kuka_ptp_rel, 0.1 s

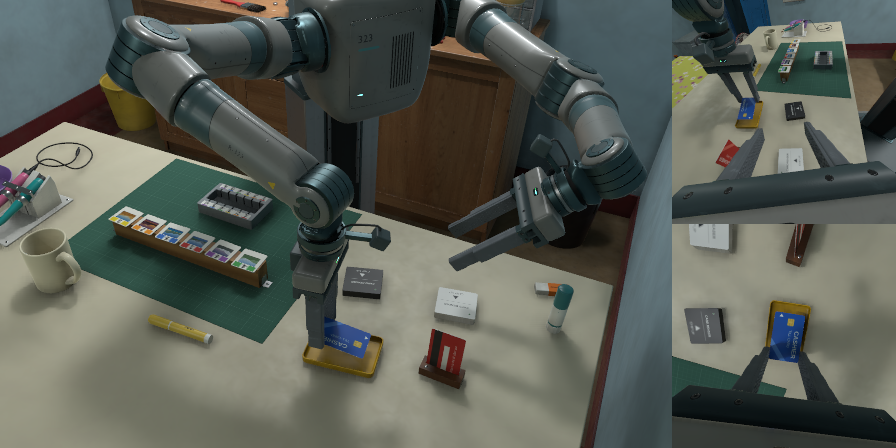R joints -56 130 41 94 110 -68 -13, 619 -428 52, 0 -1 -100, 69 -72 1, 53. L joints 87 -5 -72 40 123 -91 100, 648 -190 147, -46 -61 -64, -80 60 0, 74. Torso joints 615. Camera 1205 -727 787, -68 38 -62, 49 87 0

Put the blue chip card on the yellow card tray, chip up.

R: GRIP(48.2)
